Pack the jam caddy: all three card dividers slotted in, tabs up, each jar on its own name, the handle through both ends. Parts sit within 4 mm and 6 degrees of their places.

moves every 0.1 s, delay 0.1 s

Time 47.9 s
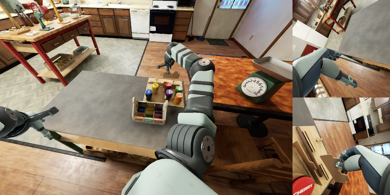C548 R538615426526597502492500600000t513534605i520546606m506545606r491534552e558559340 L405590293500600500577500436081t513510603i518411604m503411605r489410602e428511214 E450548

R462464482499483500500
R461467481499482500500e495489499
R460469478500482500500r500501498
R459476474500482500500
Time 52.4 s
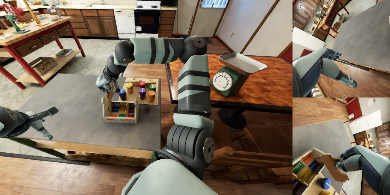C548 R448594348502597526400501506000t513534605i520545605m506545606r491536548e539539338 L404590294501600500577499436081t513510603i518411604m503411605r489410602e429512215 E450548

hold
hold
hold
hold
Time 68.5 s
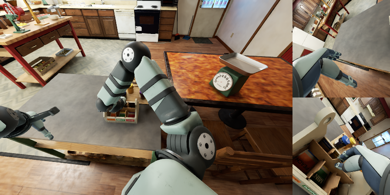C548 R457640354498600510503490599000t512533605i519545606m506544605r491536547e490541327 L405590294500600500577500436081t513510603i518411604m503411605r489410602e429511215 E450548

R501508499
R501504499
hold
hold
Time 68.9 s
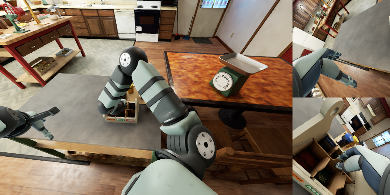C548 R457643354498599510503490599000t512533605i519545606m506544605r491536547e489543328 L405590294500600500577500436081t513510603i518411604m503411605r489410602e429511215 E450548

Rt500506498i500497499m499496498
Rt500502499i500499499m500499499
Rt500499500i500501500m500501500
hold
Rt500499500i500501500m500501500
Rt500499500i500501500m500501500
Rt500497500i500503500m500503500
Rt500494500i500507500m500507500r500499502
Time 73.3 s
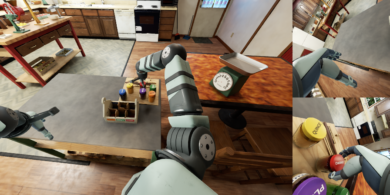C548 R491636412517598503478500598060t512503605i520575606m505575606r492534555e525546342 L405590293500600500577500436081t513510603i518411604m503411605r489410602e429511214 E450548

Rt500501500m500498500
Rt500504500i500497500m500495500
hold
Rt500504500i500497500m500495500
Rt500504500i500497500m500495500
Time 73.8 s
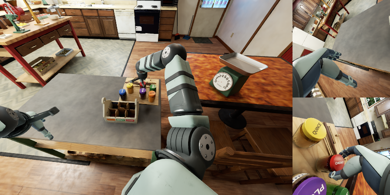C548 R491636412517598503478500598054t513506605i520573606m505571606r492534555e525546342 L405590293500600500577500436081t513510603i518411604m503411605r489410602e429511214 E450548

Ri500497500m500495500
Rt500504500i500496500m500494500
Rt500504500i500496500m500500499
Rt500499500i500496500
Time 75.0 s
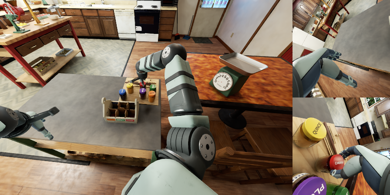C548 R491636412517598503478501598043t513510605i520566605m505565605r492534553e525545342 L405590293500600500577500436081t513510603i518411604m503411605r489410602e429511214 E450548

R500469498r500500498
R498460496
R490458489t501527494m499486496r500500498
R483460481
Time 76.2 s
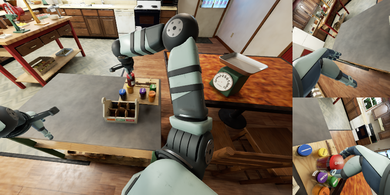C548 R471598384516599504478500598043t513511605i520566605m505565605r492535547e521521324 L405590293500600500577500436081t513510603i518411604m503411605r489410602e429511214 E450548

R493504451e496492490
R498508451
R505513452
R509516454
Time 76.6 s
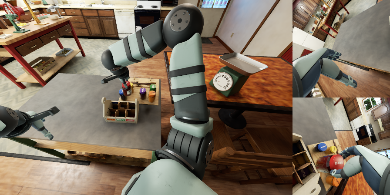C548 R468601363516599504478500597043t513511605i520566605m505565605r492536547e520517320 L405590294500600500577500436081t513510603i518411604m503411605r489410602e429511215 E450548

R510517458
R509517465
R506517478
R503514490
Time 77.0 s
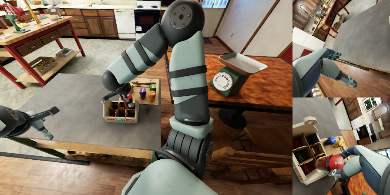C548 R472610347516599503478500597043t513511605i520566605m505565605r492536547e517516318 L405590294500600500577500436081t513510603i518411604m503411605r489410602e429511215 E450548

R501508497
hold
hold
hold
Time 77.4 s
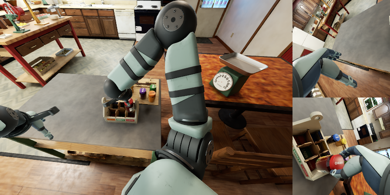C548 R473613345516599503478501598043t513511605i520566605m505565605r492536547e515517318 L405590294501600500577500436081t513510603i518411604m503411605r489410602e429511214 E450548

R499503499500500499500
R497509499501501498500
R498514500
R499516499
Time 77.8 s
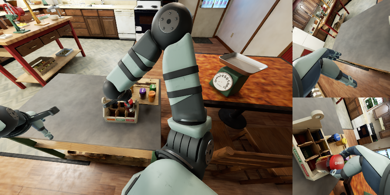C548 R472616346518598503478500598043t513511605i520566605m505565605r492536547e510519319 L405590294500600500577500436081t513510603i518411604m503411605r489410602e429511215 E450548

R500518499
R501520499e487514511
R501522499
R500523499
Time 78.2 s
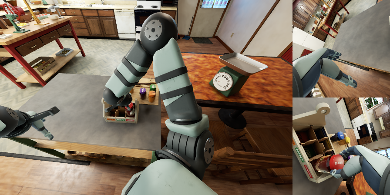C548 R472625346518598503479501598043t513511605i520566605m505565605r492536547e505525323 L405590294500600500577500436081t513510603i518411604m503411605r489410602e429511215 E450548

R500521499
R500518499
R500513498t500526494m500485495
R500508498
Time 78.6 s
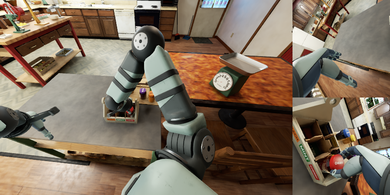C548 R472635346518598503479501598043t513511605i520566605m505565605r492536547e499530325 L405590294500600500577500436081t513510603i518411604m503411605r489410602e429511215 E450548

R501503499
hold
hold
hold
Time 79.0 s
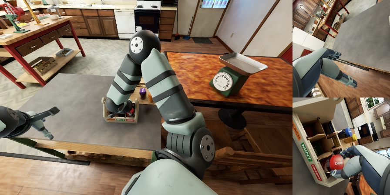C548 R472637346518598503479501598043t512510604i520566605m505565605r492536547e498531325 L405590294500600500577500436081t513510603i518411604m503411605r489410602e429511215 E450548

Rt500514498i499493499m500493498
Rt501500500i500500501m500499500
Rt500499500i500501500m500501500
Ri500501500
Rt500501500m500501500
R500500499t501500500i500501500m500501500
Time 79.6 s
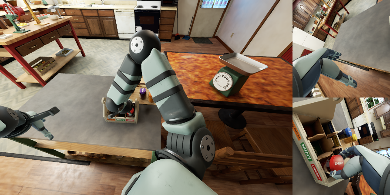C548 R472637346518598503479501598047t512508604i520568606m505567605r492536547e498531326 L405590294500600500577500436081t513510603i518411604m503411605r489410602e429511215 E450548

Rt500496500i500505500m500505500
Rt501496500i500506500m500506500r500499504
R500499499t501497500i500504500
Rt501500500m500502500r500499504
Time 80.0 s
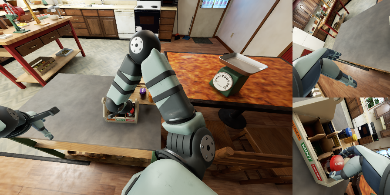C548 R472637346518598503479501598056t512504604i520573606m505572605r492535549e498531325 L405590294500600500577500436081t513510603i518411604m503411605r489410602e429511215 E450548

R500494499t500501500r500499505
R501485499t500502500
R501473498r500499504
R500460498
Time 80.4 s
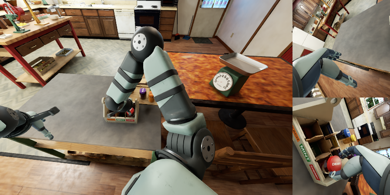C548 R472631346518598503479501598054t513505604i520573606m505573605r492534554e502527323 L405590294501600500577500436081t513510603i518411604m503411605r489410602e429511215 E450548

R500453499r500500501
R501452499e532477487
R501459499
R500470499
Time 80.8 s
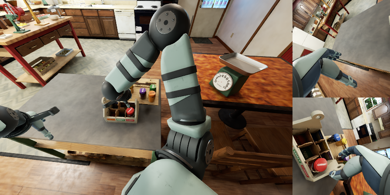C548 R472611346518598504479500598054t513506604i520573606m505573605r492534555e515516318 L405590294500600500577500436081t513510603i518411604m503411605r489410602e429511215 E450548

R500482499
R500492499
R500498499
hold
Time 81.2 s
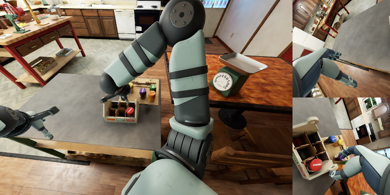C548 R472606346518598504479500598054t513506604i520573606m505573605r492534555e517514316 L405590294501600500577500436081t513510603i518411604m503411605r489410602e429511215 E450548

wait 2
B499499500
B492494497
B479486493
B468479490
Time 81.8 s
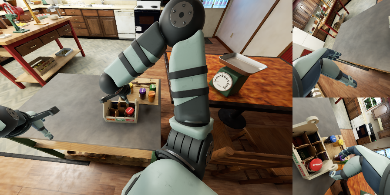C548 R473606346519598504479501598054t513506604i520573606m505573605r492534555e522514315 L406591293501600500577499436081t513510603i518411604m503411605r489410602e433511214 E450548

B463476489
B467479490
B479486493
hold
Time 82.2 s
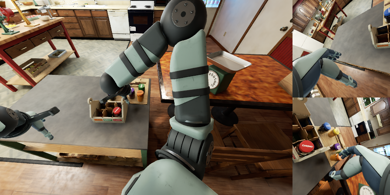C548 R471606346517598504479500598054t513506604i520573606m505573605r492534555e515515316 L404589294499600500577501436081t513510603i518411604m503411605r489410602e427511215 E450548

hold
hold
hold
hold
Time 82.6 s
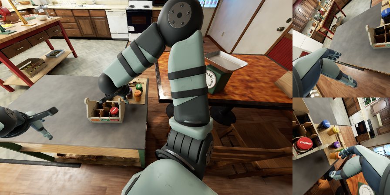C548 R472607346519598504479501598054t513506604i520573606m505573605r492534555e519514315 L405591294501600500577499436081t513510603i518411604m503411605r489410602e431511215 E450548

R506498498500500501500
R501499499
hold
hold
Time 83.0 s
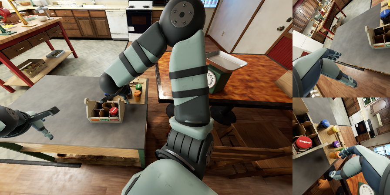C548 R471606346518598503478500598054t513506604i520573606m505573605r492534555e517515316 L405590294500600500577500436081t513510603i518411604m503411605r489410602e428511215 E450548

hold
R504501507500499501500t500497500i500503500m500503500 L497499491
R507505518500499502500 L491498482
R508509531499498503500 L482499472
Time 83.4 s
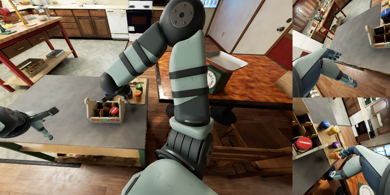C548 R472607348517598503478500597056t513505605i520574606m505574605r492534555e520516318 L403590291500600500577500436081t513510603i518411604m503411605r489410602e428511212 E450548

R510512542499497504500 L475500464
R511514548499497504500 L472500459
R512514549499497504500 L471499457
R513513549499497505500 L471499456
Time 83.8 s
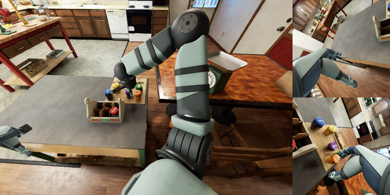C548 R477612367512599502474501597060t513503605i520575606m505575605r492534555e530524329 L393590276501600500577500436081t513510603i518411604m503411605r489410602e422512195 E450548

R513513549499496505500 L471499455
R513514549499496505500 L470499455
R512514549499497505500 L470499456e490516460
R511514546500497505500 L470499457e488522459
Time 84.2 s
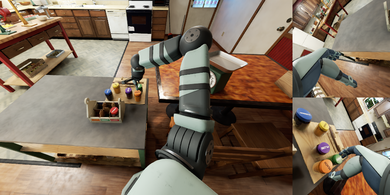C548 R482619390504600500469501595060t513503605i520575606m505576605r492534555e538535336 L379590257501600500576500436081t513510603i518411604m503411605r489410602e417517176 E450548

R509515539500497504500 L470499457e484531459
R506516523 L472499458e483537461
R502515508 L475499461e485538467
R500509501 L480500470e489530478
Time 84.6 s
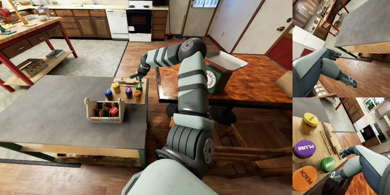C548 R485626404500600500466501594060t513503605i520575606m505576605r492534555e539542340 L367590239501600500576500436081t513510603i518411604m503411605r489410602e411533158 E450548

L487500480e493520488
R501500499 L495499490e496509495
hold
hold
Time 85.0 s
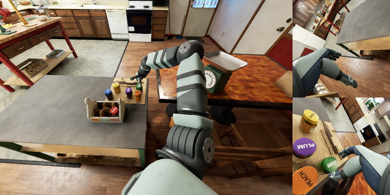C548 R485628405500600500466500594060t513503605i520575606m505576605r492534555e539543341 L362590232501600500576500436081t513510603i518411604m503411605r489410602e409539155 E450548

hold
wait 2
L501499499
hold
L501499498
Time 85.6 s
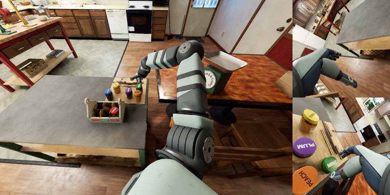C548 R485628405500600500466500594060t513503605i520575606m505576605r492534555e539543341 L362590232501600500577499436081t513510603i518411604m503411605r489410602e409538155 E450548

hold
L501499499
hold
R500503499
R498511498
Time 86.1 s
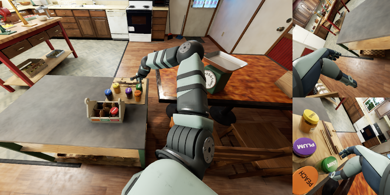C548 R485628405500600500466500594060t513503605i520575606m505576605r492534555e538543341 L362590232501600500577499436081t513510603i518411604m503411605r489410602e409539155 E450548

R498516498500499501500
R499517498
R501513499
hold
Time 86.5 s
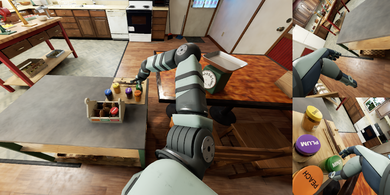C548 R484635404500600500466500594060t513503605i520575606m505576605r492534555e537546343 L362590232501600500577499436081t513510603i518411604m503411605r489410602e409538155 E450548

R501500499
Rt500502500m500498500
Rt500505500i500497500m500495500
hold
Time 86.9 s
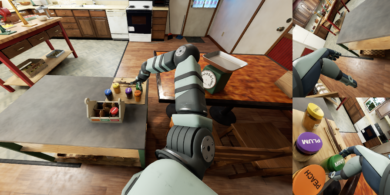C548 R484636404499600500466500594057t513505605i520575606m505574605r492534555e537547343 L362590232501600500577499436081t513510603i518411604m503411605r489410602e409538155 E450548

Rt500505500i500497500m500495500
Rt500504500i500496500m500495500
Rt500504500m500495500
Rt500504500i500496500m500495500
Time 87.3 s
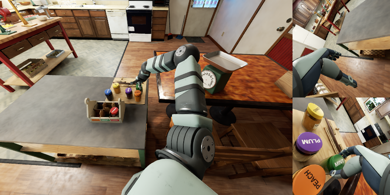C548 R484636404499600500466500594047t513510605i520570606m505568606r492534555e537547343 L362590232501600500577499436081t513510603i518411604m503411605r489410602e409538155 E450548

Rt500499500i500496500m500500499
Rt500499500i500496500
Rt500504500i500499500m500497500
Rt501515498i499495499m500492499r500500498
Rt502525496i499491499m500488498
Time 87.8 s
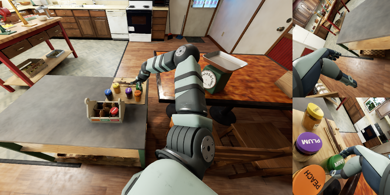C548 R484636404499600500466500594045t513510605i520568606m505567605r492534555e537547343 L362590232501600500577499436081t513510603i518411604m503411605r489410602e409538155 E450548

R500498499t502527494i499488498m500487496r500500497
R500491499t502527494i499487498m500485496
R500481500i499486498r500500498e504494497
R500469499r500500498e506489494
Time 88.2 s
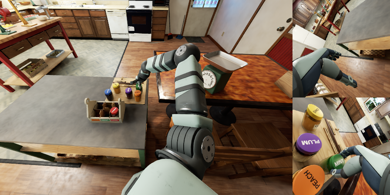C548 R484632404500600500466500594043t513512605i520568605m505567605r492534552e538545342 L362590232501600500577499436081t513510603i518411604m503411605r489410602e409538154 E450548

R500460497r500500498e505484491
R496454494e501480489
R492453490i498487498r500500498e498478488
R488453485e495477487
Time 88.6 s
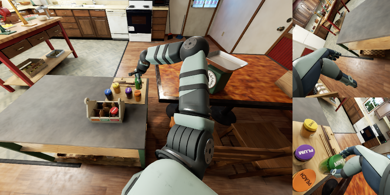C548 R482614402499600500466500594042t513512605i520567605m506566605r492534550e540537337 L362589232501600500577499436081t513510603i518411604m503411605r489410602e409538155 E450548

R485456481e492478487
R479463475r500501498
R474473470
R470484465
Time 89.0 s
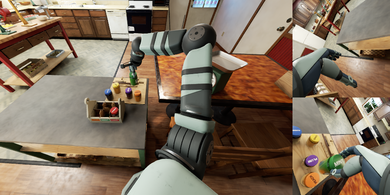C548 R473599392499600500465500594043t513512605i520567605m505566605r492535548e536527331 L362590232501600500577499436081t513510603i518411604m503411605r489410602e409538155 E450548

R468493463
R467497463500501500500r500501499
R467498463
R467498462500500500500
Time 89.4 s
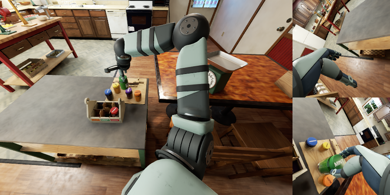C548 R458597376499600500466500594043t513512605i520567605m505566605r492536547e526522326 L362590232501600500577499436081t513510603i518411604m503411605r489410602e409538155 E450548

R468499462
R468498463
R468500463e468498488
R469506464
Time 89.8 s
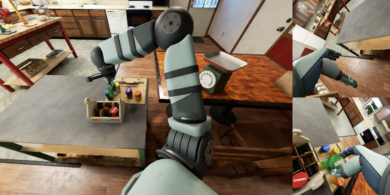C548 R444597359500600500466500594043t513512605i520567605m505566605r492536547e512519321 L362590232501600500577499436081t513510603i518411604m503411605r489410602e409538155 E450548

R471514467
R476522473
R483527479
R491525488
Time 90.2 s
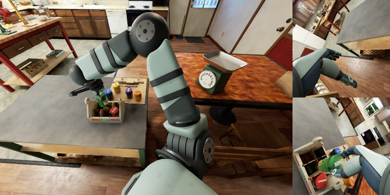C548 R433607347500600499466500594042t513512605i520567605m505566605r492536547e499523317 L362590232501600500577499436081t513510603i518411604m503411605r489410602e410538155 E450548

R498518496
R502508500
R502501500
hold
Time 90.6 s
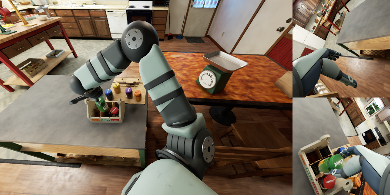C548 R432612346499600499466501594042t513512605i520567605m505566605r492536547e496525317 L362590232501600500577499436081t513510603i518411604m503411605r489410602e409538155 E450548

hold
hold
hold
R503498501
hold
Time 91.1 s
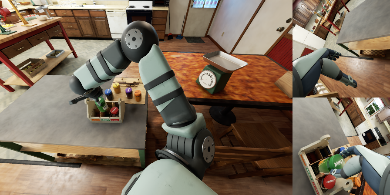C548 R432612346500600499466501594042t513512605i520567605m505566605r492536547e496525318 L362590232501600500577499436081t513510603i518411604m503411605r489410602e409538155 E450548

R503499501
hold
hold
hold
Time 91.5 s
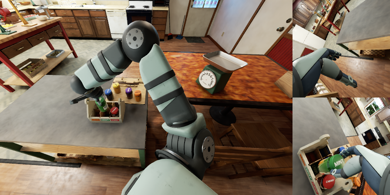C548 R432612346500600499466501594042t513512605i520567605m505566605r492536547e496525318 L362590232501600500577499436081t513510603i518411604m503411605r489410602e409538155 E450548

R500504500
R500510501
R500514501500501501500
R501516500t501527493i499488498
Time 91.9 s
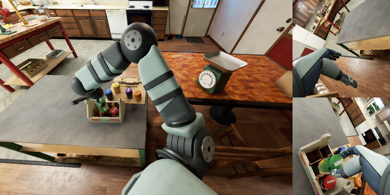C548 R432616346499600499466501594042t513512605i520567605m505566605r492536547e494527319 L362590232501600500577499436081t513510603i518411604m503411605r489410602e409538155 E450548

R501518500
R501520500
R501523500
R502524500
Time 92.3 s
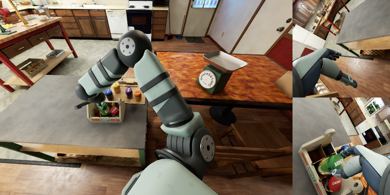C548 R431625346499600499467500594042t513512605i520567605m505567605r492536547e490532321 L362590232501600500577499436081t513510603i518411604m503411605r489410602e409538155 E450548

R501523500
R501520500
R502515500
R502508500
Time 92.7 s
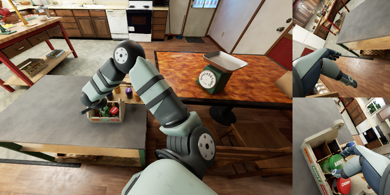C548 R431635346499600499467500594042t513512605i520567605m505567605r492536547e487537322 L362590232501600500577499436081t513510603i518411604m503411605r489410602e409538155 E450548

R501503499
hold
hold
hold
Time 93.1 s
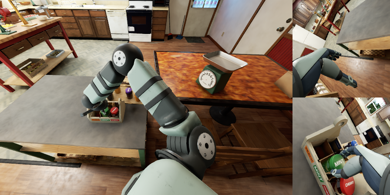C548 R431636346499600499467500594042t513512604i520567605m505567605r492536547e486538322 L362590232501600500577499436081t513510603i518411604m503411605r489410602e409538155 E450548

R502500500t501520496i499491499m499489497
Rt500507499i500497500m500496499
R502500500t500499500i500501500m500501500
hold
Rt500499500i500501500m500501500
Ri500501500
Rt500498500i500503500m500503500
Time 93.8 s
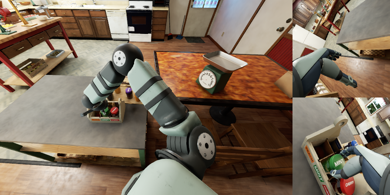C548 R431637346499600499467500594047t513509604i521570605m505569605r492536547e486538322 L362590232501600500577499436081t513510603i518411604m503411605r489410602e409538155 E450548

Rt500493500i500506500m500506500r500499503
Rt500495500i500504500m500505500r500498505
Rt500497500m500502500r500498505
R501498500t500501500i499499500r500499505
R501490500r500500504
